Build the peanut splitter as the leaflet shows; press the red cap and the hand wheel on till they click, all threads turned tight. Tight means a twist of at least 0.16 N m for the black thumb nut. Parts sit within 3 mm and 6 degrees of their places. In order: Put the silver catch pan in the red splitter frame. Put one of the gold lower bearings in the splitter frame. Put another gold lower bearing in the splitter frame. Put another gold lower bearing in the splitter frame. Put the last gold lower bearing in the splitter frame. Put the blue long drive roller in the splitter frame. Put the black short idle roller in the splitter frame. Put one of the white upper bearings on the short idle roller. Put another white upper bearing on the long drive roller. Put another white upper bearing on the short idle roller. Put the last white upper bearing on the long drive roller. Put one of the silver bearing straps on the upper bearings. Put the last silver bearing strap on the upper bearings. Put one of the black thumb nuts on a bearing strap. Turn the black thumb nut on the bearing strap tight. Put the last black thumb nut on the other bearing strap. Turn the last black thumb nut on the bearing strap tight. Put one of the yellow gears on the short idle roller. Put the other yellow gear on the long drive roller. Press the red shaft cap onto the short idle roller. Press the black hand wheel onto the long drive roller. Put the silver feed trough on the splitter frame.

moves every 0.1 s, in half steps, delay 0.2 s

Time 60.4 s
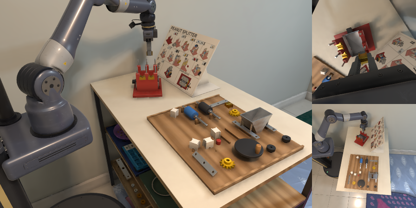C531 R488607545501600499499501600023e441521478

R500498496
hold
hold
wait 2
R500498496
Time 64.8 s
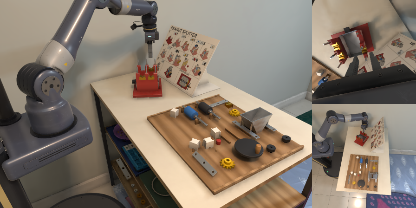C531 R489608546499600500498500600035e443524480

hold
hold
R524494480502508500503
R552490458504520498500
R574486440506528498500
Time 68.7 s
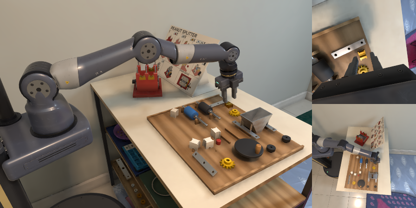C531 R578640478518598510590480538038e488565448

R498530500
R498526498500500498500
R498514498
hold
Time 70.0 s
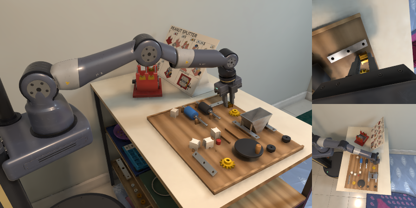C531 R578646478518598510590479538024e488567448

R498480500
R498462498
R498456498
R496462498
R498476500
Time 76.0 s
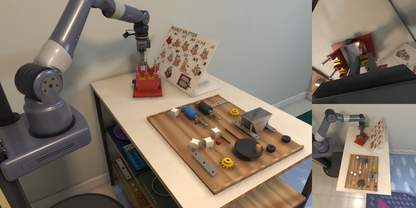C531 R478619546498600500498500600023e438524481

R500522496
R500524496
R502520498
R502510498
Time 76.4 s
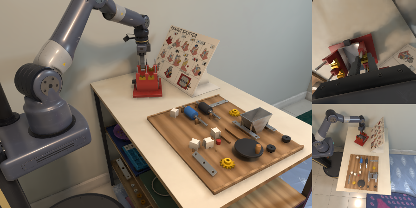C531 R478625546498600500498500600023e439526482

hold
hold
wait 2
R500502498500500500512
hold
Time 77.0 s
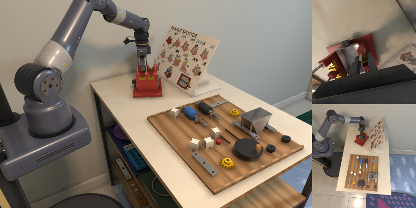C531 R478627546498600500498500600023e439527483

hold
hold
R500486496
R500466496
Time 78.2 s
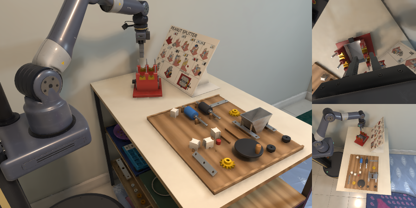C531 R478607546498600500498500600035e436520478

hold
hold
R516494474500522500533
R530488448500544500500
R540484430500556500500
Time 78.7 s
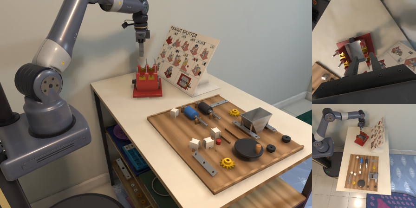C531 R478606546498600500498500600035e436520478

R542486424498562500500
R544488424498564500500
R544488424498564498500
R544488424498564498500
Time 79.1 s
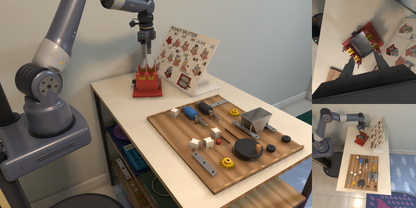C531 R486604533498600500537501593063e438515470

R544490424500564500500
R544492424500564500500
R544492424498564500500
R544496422498564500500
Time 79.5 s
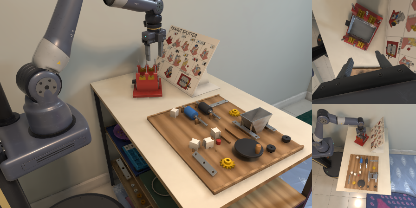C531 R496602516499600501577501563068e440510461

R544502424498564500500
R544506424500564500500
R544510424500564498500
R544514424498564498500
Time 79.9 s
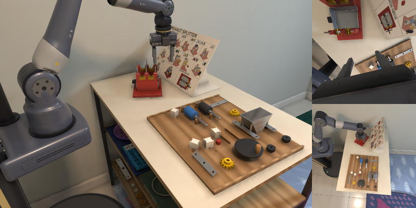C531 R506601500499600500598501519068e444509453

R544518426498564500500
R544530426500564500500
R544542426500564500500
R544556426498562500500
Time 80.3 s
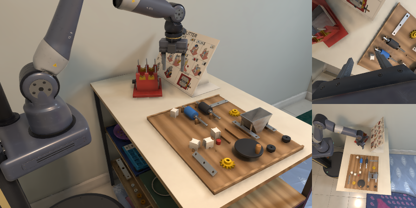C531 R517605483499600500595501469068e448509447

R544568428498562498500
R540576432500558498500
R536576440500552498500
R526568458500536498500
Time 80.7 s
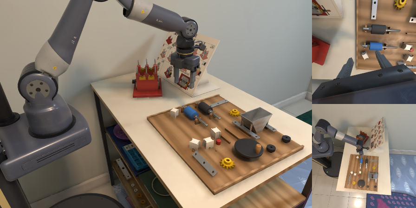C531 R528619466500600500566500424068e460517441

R512554478500516500500
R502530492500506500500
hold
R498498500
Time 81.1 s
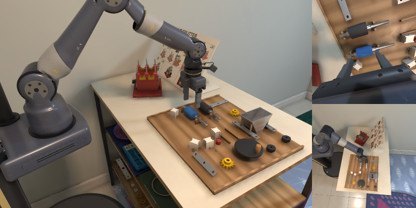C531 R533632458500600500547500412068e466522440

hold
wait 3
R498500502
hold
hold
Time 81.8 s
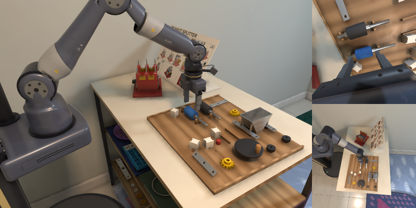C531 R533633458500600500547500412068e467523440

R498498498
hold
R498500498
R498512498
R498524496500502500500
R498526498
R498522498
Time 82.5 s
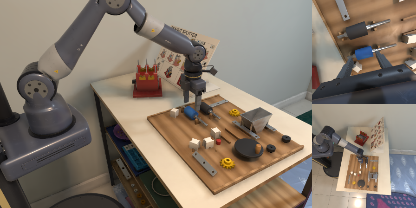C531 R532635458500600500547500412068e467523440

R498514500
hold
hold
R498498498500500500460
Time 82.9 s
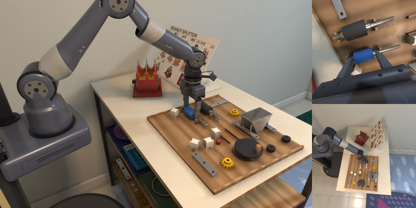C531 R532640458500600500546500411068e469526441

R498498498500500500460
R498498498500500500460
R498498500500500500460
R498498500500500500490
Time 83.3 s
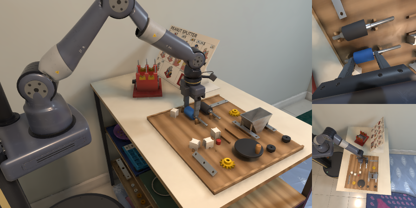C531 R532640458500600500546500411057e469526441

R500498500500500498490
R500498498500500498490
hold
R500498500500500500500
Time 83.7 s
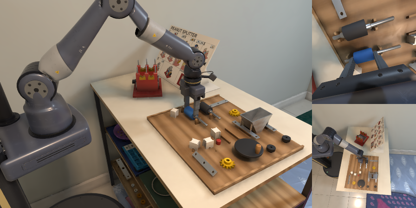C531 R532640458500600500546500411055e469526441

R498498500
hold
hold
R498476498
R498456498
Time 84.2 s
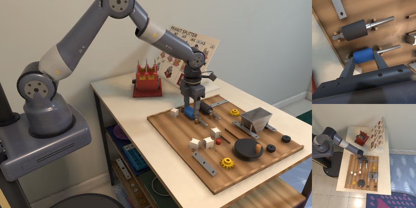C531 R532640458500600500546500411055e469526441

R498450500
R498456500
R498472500
hold
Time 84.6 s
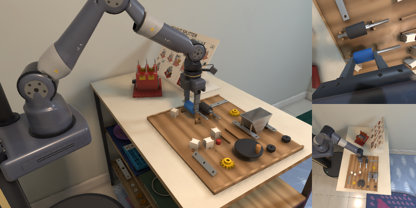C531 R532632458500600500546500411055e466522440

hold
hold
R498498498
hold
hold
R498498498
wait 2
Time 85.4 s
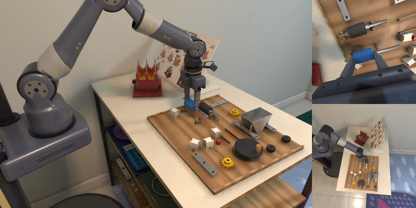C531 R532630458500600500546500411055e465521440

hold
B501500500
B503501500
hold
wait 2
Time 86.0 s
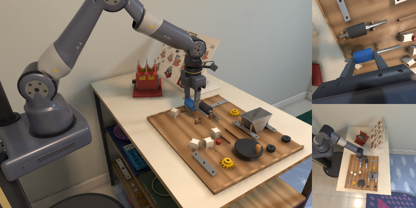C531 R533630458500600500546500411055e465521440

R488470514500502500500
R476442530500506500500
R464418542500508500500
R458406552500510500500
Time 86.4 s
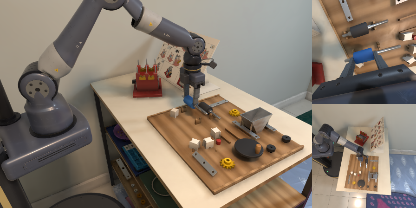C531 R531625461500600500545500411055e464519441

R452406562500512500500
R446416572502512502500
R438436580502514502500
R431452590500516500500
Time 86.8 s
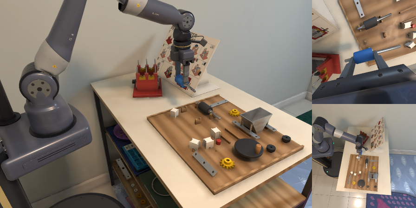C531 R522606473501600500537499407055e452510443

R429468594500516500500
R427480596502516502500
R427492598502518502500
R427502598500518500500
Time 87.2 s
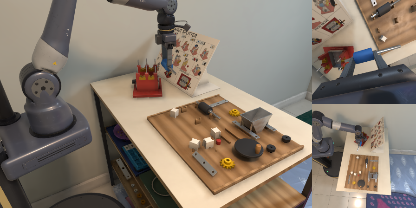C531 R507597493501600500526500403055e442506449

R425508598500518500500
R427512596502518502500
R429516594502516502500
R435520586500514500500
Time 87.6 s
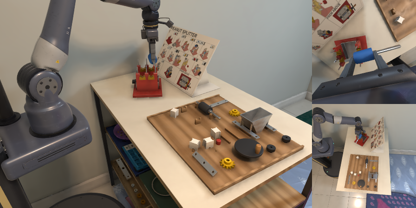C531 R491598515501600500512499401055e436506457

R454528562500512500500
R474534536502508500500
R490524512
hold
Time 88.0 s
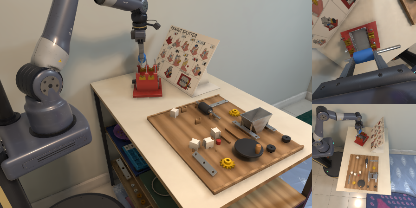C531 R479604532500600499502499400055e433510467

hold
hold
R500498498
hold
hold
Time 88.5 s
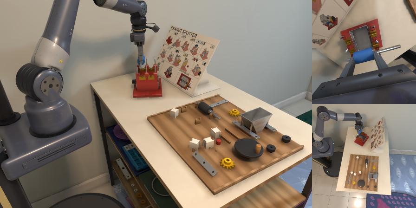C531 R478606533500600500501500400055e433511469

hold
hold
hold
R502496498
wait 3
R500516498
R502532498
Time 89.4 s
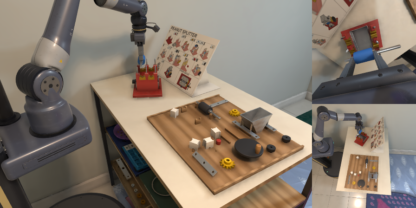C531 R478606533500600500501500400055e434511469

R502538498
R500536498500500500500
R500534498
R500528498
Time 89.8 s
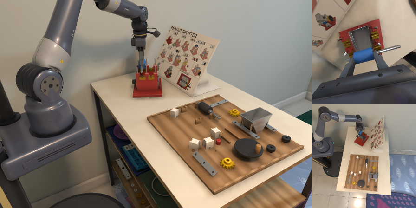C531 R478613533500600500501500400055e435513471

R500524498
R500522498
R498520498
R498516498
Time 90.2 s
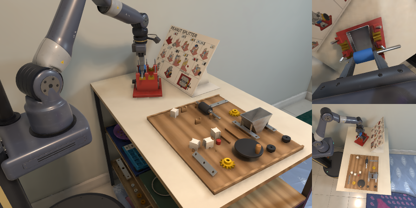C531 R478620533500600500501500400055e437515473

R500508498
hold
hold
hold
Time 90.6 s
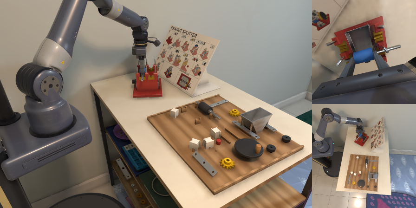C531 R478623533500600500501500400055e438517474

hold
R500500496500500500510
R500500496500500500507
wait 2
R498490498
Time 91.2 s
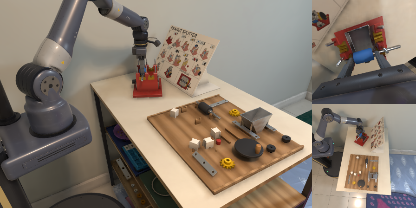C531 R478623533500600500501500400065e438517474

R498474498
R498456498
R500444498
R500440498
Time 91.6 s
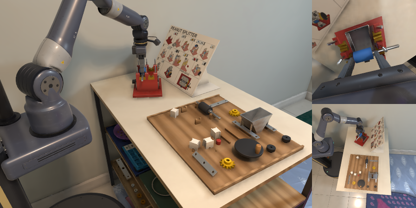C531 R478621533500600500501500400062e437516474

R498444496
R498460496
R500482498
hold
